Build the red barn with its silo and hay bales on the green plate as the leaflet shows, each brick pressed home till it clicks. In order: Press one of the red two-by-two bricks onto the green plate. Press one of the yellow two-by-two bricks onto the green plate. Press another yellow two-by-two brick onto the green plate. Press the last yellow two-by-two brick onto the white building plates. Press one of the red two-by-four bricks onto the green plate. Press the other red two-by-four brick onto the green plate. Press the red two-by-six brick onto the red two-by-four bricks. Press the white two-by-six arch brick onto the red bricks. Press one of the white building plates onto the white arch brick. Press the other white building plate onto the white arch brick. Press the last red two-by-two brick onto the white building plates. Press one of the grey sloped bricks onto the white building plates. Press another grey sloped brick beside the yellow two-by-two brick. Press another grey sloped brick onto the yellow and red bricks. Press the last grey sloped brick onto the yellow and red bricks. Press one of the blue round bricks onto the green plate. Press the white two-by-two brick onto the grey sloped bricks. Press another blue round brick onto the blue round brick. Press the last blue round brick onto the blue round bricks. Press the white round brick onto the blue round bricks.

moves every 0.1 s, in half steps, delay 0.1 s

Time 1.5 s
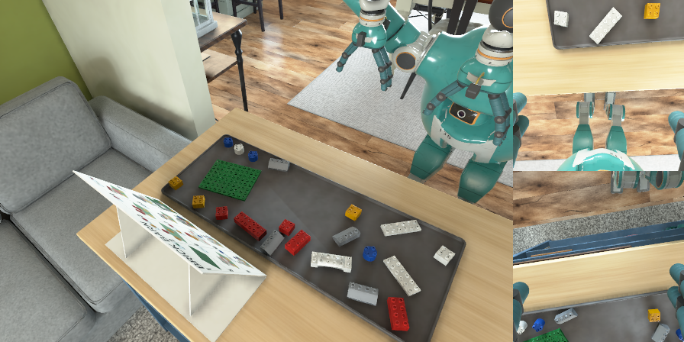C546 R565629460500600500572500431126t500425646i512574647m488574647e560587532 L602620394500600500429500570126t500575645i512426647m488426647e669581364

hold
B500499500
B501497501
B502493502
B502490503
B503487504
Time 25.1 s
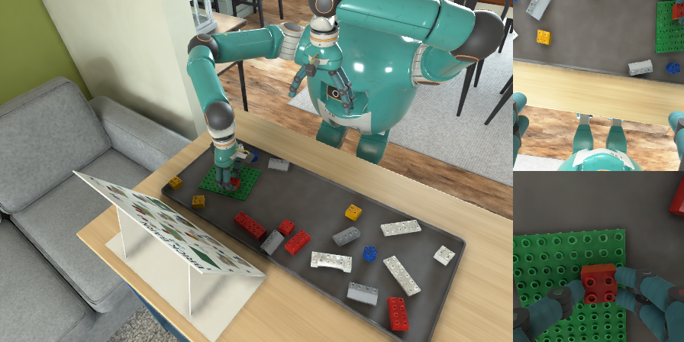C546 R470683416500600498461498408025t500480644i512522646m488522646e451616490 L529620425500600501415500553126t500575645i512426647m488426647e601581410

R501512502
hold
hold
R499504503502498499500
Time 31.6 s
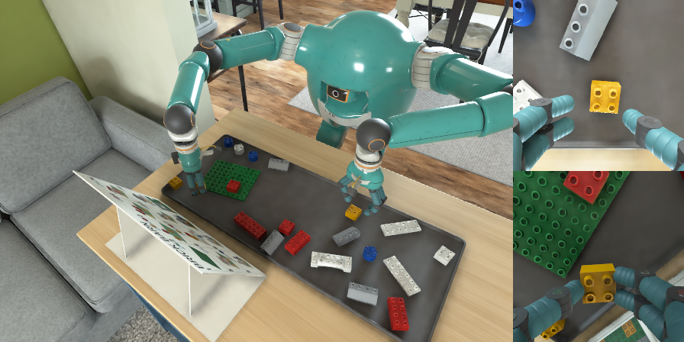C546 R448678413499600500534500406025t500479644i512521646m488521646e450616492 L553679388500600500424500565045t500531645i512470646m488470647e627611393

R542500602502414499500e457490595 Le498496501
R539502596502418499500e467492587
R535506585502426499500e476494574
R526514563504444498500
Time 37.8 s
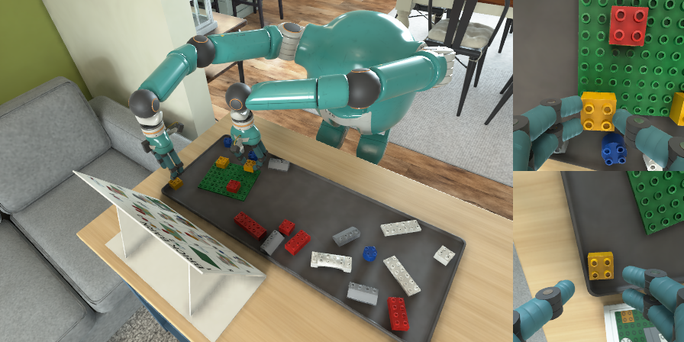C546 R422675424500600500573500432044t500469645i512530646m488530646e448619495 L480680434502600499409502542025t500521644i512478646m488479646e554615424

L497518503500502500500
L500514500t500470485i500525489
L502512499
hold
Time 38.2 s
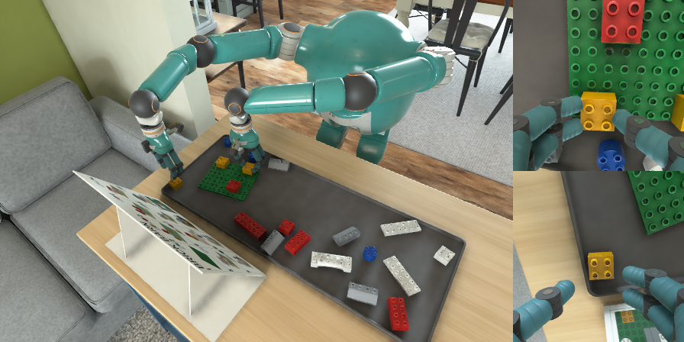C546 R422675424500600500573500432044t500469645i512530646m488530646e447619495 L479684434502600499410502543025t500521644i512479646m488479646e552618425

hold
L499512498
L499520498
L500524500
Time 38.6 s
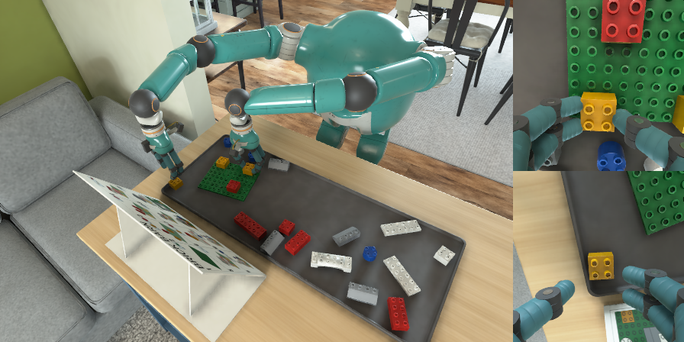C546 R422675424500600500573500432044t500469645i512530646m488530646e448619495 L479684434502600499410502543025t500521644i512479646m488479646e552618425

L500526500
L500528500
L500530500t500470485i500524491
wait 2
L502520499
L502512499
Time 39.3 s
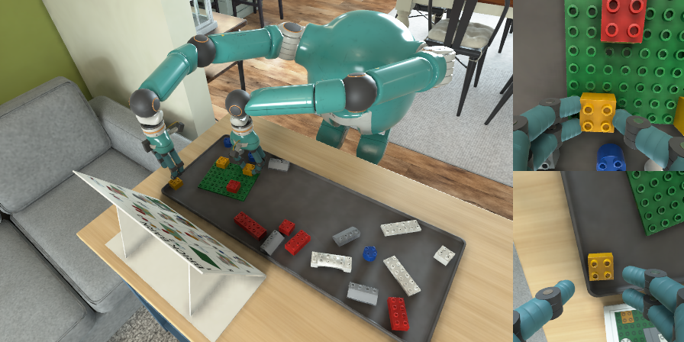C546 R423675424500600500573500432044t500469645i512530646m488530646e448619494 L479685434501600499410502543025t500520644i512478645m488479646e552619425

L500510500
hold
hold
R497518499t500496500i500504500m500504500 L502506499t500484494i500513496m500514496
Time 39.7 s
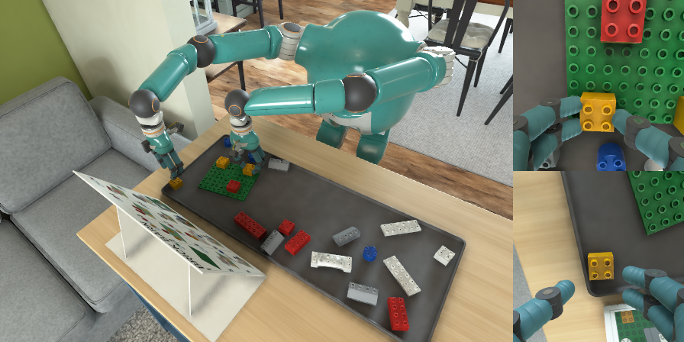C546 R422675424500600500573500432044t500469645i512530646m488530646e448619494 L479685434502600499410502543025t500520644i512478645m488479646e552619425

R497532499 L502502499t500499500i500501500m500501500
R500526500t500496500 L500500500t500501500i500499500m500499500
L502494499t500502500i500497500m500497500
R500500500 L505476496t500503500i500496500m500497500
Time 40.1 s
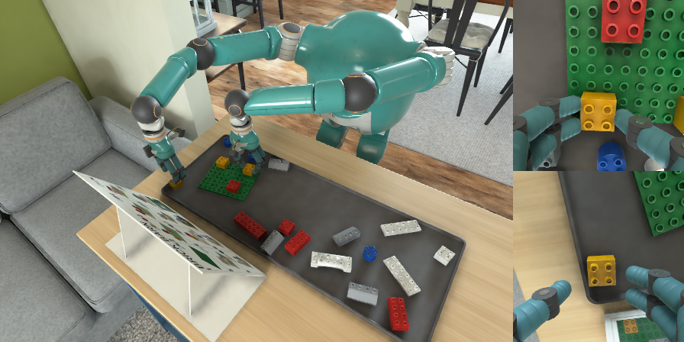C546 R422680424500600500573500432051t500465645i512533646m488533646e447621495 L479685434502600499410502543029t500523644i512476646m488477646e552618425

L512460487500498500500t500506500i500494500m500494500
L530464468500496500500t500506500
L550478449500494500500t500505500
L572486427501492502500t500503501i500498501
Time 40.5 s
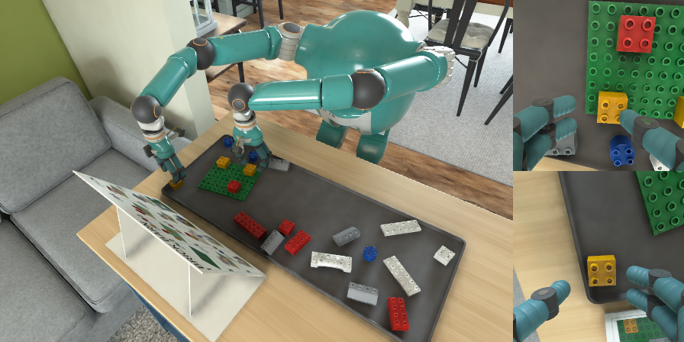C546 R422680424500600500573500432052t500465645i512534646m488534646e447621495 L484678430502600499409502541040t500529645i512471646m488472646e556614421

L585488413503492501500m500499500e583476429
L591488406502492499500
L589486407500490500500
L590488409500490500500m500499500
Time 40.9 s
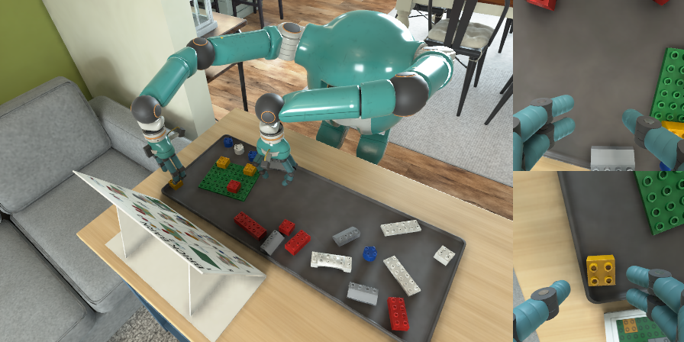C546 R422680424500600500573500432052t500465645i512534646m488534646e447620495 L502675411501600500406501535044t500531645i512469647m488470646e573610407

L592488408500492500500
L592490408501492497500
L591490406501490497500
L589492407500490500500e579494483
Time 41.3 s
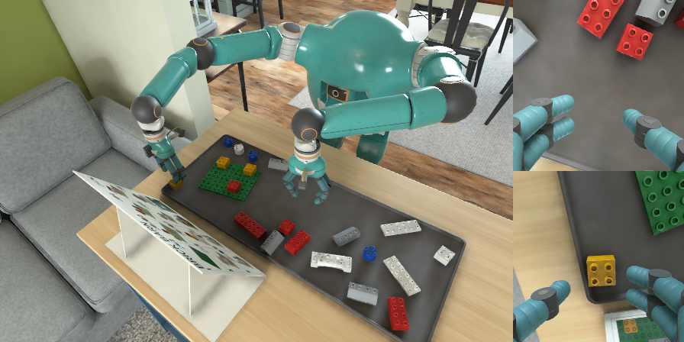C546 R422680424500600500573500432052t500465645i512534646m488534646e447621495 L521672390501600500404501529044t500531645i512469647m488470646e593609397

L590494409500490500500
L592496408500490500500
L591500406500490500500
L591502406500490500500
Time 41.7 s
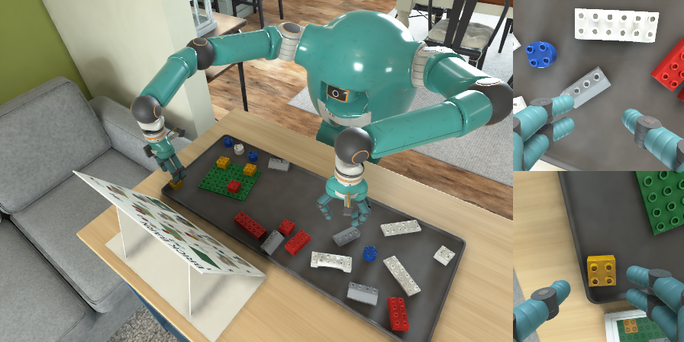C546 R422680424500600500573500432052t500465645i512534646m488534646e447621495 L541671370500600501402500521044t500531645i512469647m488470646e610609394

L590502409499492498500
L590504409499492498500
L588506410498490501500
L584508416498490501500e521510498
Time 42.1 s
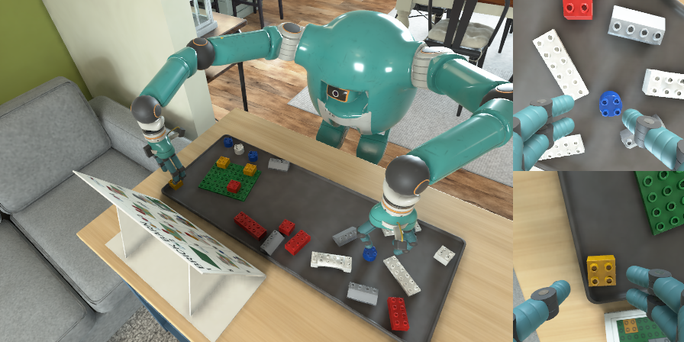C546 R422680424500600500573500432052t500465645i512534646m488534646e447621495 L562672347500600500401500514044t500531645i512469647m488470646e622613392

L575508424500492500500e506510498
L553512446
L532516467499498498500
L514512486
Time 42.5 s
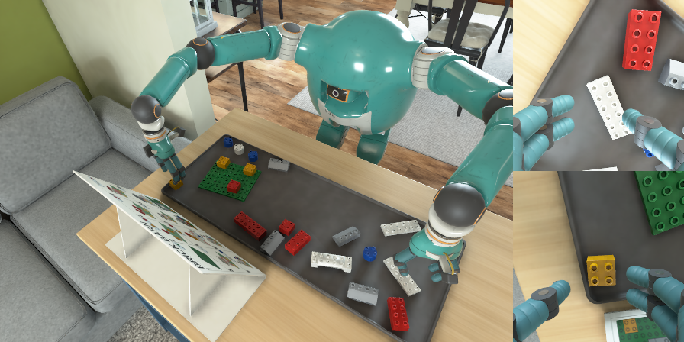C546 R422680424500600500573500432052t500465645i512534646m488534646e447620495 L574674335500600501401500510044t500531645i512469647m488470646e623615392

L502504495
hold
hold
R503520497t500504500i500496500m500496500
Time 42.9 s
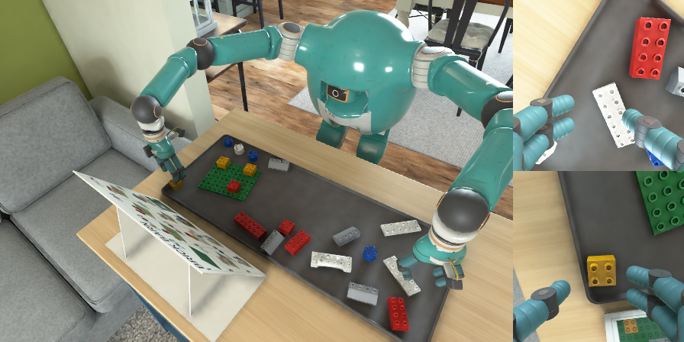C546 R422680424500600500573500432052t500465645i512534646m488534646e447621495 L575675334500600500400500510044t500531645i512469647m488470646e622616391

R507538495501500502500t500505500i500495500
R506538498m500496500
R502526499t500505500i500495500m500496500
R500516500t500505500i500495500m500496500
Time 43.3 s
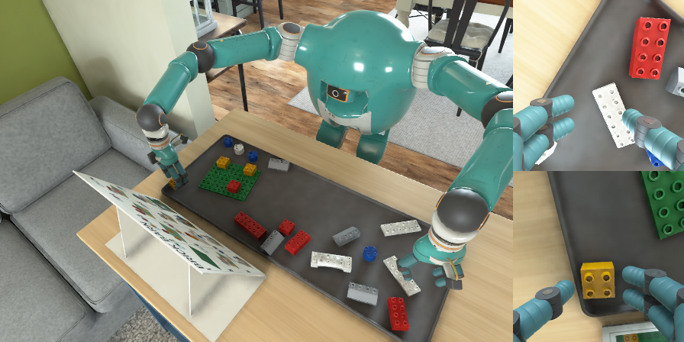C546 R423686423500600500573501432043t500469645i512530646m488530646e447623494 L575675334500600500400500510044t500531645i512469647m488470646e622616391

Rt500505500i500495500m500496500
R500502500t500505500i500495500m500496500
Rt500505500i500495500m500496500
Rt500505500i500495500m500496500
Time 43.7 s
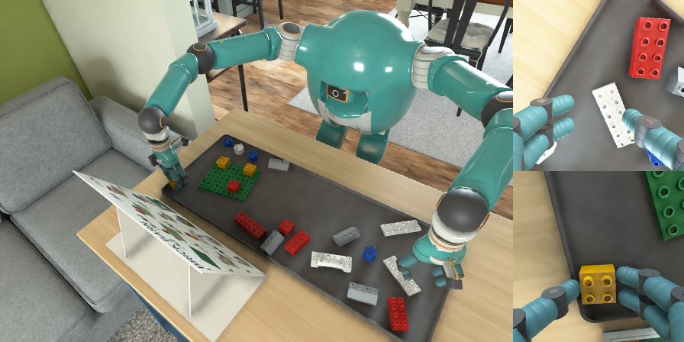C546 R423688423500600500573500432032t500475645i512524646m488525646e447624494 L575675334500600500400500510044t500531645i512469647m488470646e622616391

Rt500505500i500495500m500496500
Rt500499500i500501500m500496500
Rt500507498i500495499
R499500498t500520492i500486495m500487496
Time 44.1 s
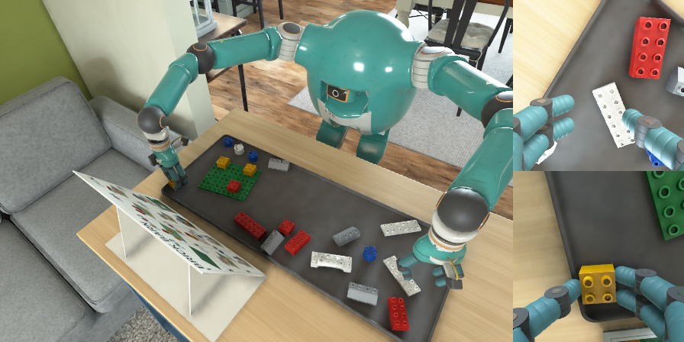C546 R423688423500600500573501432030t500476646i512522647m488523647e446624495 L575675334500600500400500510044t500531645i512469647m488470646e622616391

R500492500t500531485i500476491m500479492
R502480499t500534482i500474489m500476490
R503460501500498500500m500476490
R502450510500496500500t500532484i500474489
